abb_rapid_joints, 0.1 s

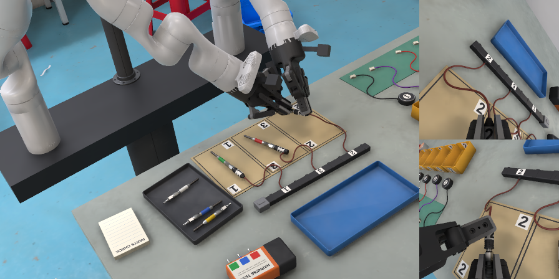R joints 13 45 -31 100 -47 3 35, 547 116 80, 30 62 -72, 40 -77 -50, 8. L joints -9 37 -34 130 -22 -33 -24, 576 158 78, 69 -27 -67, 34 -69 64, 11. Camera 1265 -492 794, -67 38 -64, 58 80 -14
T_ROB_R: MoveAbsJ [12.9,44.5,-31.3,100.1,-46.8,3.0,35.4], vmax, fine, tool0;
T_ROB_R: g_MoveTo 8.3;
T_ROB_L: MoveAbsJ [-8.9,36.8,-34.2,130.0,-22.0,-33.2,-24.2], vmax, fine, tool0;
T_ROB_L: g_MoveTo 10.6;

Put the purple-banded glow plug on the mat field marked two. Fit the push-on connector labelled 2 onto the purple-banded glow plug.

T_ROB_R: MoveAbsJ [13.2,44.4,-30.9,100.2,-47.1,2.9,35.0], vmax, fine, tool0;
T_ROB_R: g_MoveTo 0.4;
T_ROB_L: MoveAbsJ [-9.1,37.0,-34.4,130.3,-21.6,-34.0,-24.5], vmax, fine, tool0;
T_ROB_L: g_MoveTo 21.8;
